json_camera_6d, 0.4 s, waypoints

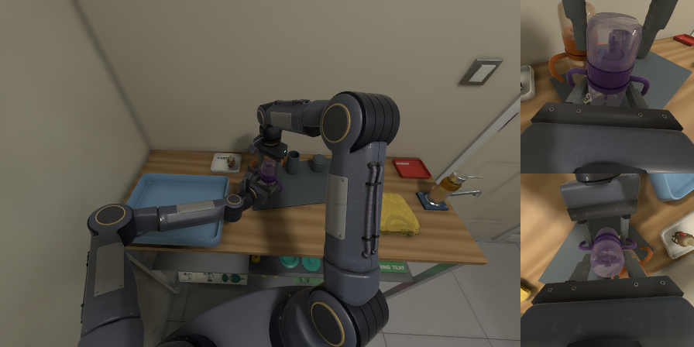R 33 -25 775, 0 66 75, -81 -44 39, 60. L 31 28 830, 54 -37 76, 82 43 -38, 67. Base. Camera 706, 0 -66 -75
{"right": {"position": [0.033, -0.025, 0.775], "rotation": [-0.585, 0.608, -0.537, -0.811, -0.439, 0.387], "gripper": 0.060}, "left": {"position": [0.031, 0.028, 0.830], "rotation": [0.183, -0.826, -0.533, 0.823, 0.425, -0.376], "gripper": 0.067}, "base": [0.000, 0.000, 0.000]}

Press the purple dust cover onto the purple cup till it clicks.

{"right": {"position": [0.033, -0.017, 0.783], "rotation": [-0.585, 0.608, -0.536, -0.811, -0.438, 0.389], "gripper": 0.054}, "left": {"position": [0.031, 0.028, 0.830], "rotation": [0.183, -0.827, -0.532, 0.824, 0.424, -0.376], "gripper": 0.061}, "base": [0.000, 0.000, 0.000]}
